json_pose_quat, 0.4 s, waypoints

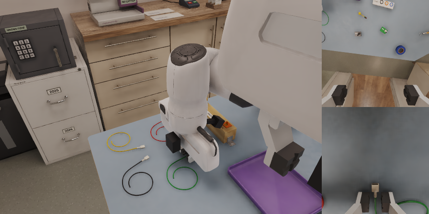R 428 -393 13, -2 0 -100, 7 100 0, 16. L 577 -66 354, 0 0 -100, 0 100 0, 80. Camera 698 -65 473, -42 -69 -59, -84 54 -5
{"right": {"position": [0.428, -0.393, 0.013], "rotation": [0.009, -0.034, -0.999, -0.001], "gripper": 0.016}, "left": {"position": [0.577, -0.066, 0.354], "rotation": [0.000, 0.000, 1.000, 0.000], "gripper": 0.080}}

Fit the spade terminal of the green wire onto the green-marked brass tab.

{"right": {"position": [0.429, -0.393, 0.013], "gripper": 0.000}}
